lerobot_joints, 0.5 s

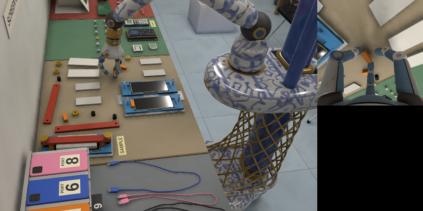R joints 8 54 -15 84 20 40 35, 590 -163 31, 7 -1 -100, 40 -92 4, 37, tips 0 -28 146, 19 11 145, -25 17 146. Torso joints 580. Base. Camera 670 1032 892, -19 -73 -66, -98 19 7
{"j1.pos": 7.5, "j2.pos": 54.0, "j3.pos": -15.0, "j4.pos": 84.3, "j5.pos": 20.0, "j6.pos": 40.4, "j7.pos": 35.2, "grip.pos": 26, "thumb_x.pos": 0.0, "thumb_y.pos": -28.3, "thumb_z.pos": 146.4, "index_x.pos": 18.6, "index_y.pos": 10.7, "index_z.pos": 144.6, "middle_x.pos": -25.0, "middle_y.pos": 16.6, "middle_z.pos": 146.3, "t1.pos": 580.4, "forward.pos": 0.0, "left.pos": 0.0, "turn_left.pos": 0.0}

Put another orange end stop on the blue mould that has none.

{"j1.pos": 3.4, "j2.pos": 40.9, "j3.pos": -14.6, "j4.pos": 108.6, "j5.pos": 19.5, "j6.pos": 28.7, "j7.pos": 33.0, "grip.pos": 16, "thumb_x.pos": 0.0, "thumb_y.pos": -23.4, "thumb_z.pos": 145.0, "index_x.pos": 18.2, "index_y.pos": 10.6, "index_z.pos": 144.5, "middle_x.pos": -20.8, "middle_y.pos": 10.4, "middle_z.pos": 144.3, "t1.pos": 580.4, "forward.pos": -0.1, "left.pos": 0.1, "turn_left.pos": 0.0}
